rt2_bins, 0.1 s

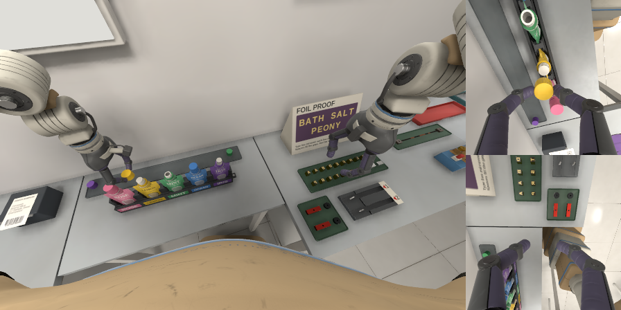R 308 -277 300, 0 0 -100, -96 -26 0, 41, tips 0 -29 146, 0 28 147. L 324 343 205, 0 0 -100, -100 -2 0, 25, tips 0 22 146, 0 -20 146. Base. Head 0 55. Camera 89 0 646, 57 0 -82, 0 -100 0

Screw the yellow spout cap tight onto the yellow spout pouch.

0 128 128 128 128 128 128 173 128 128 128 128 128 128 128 128 128 128 128 128 234 128 128 128 128 128 128 128 128 128 128 128
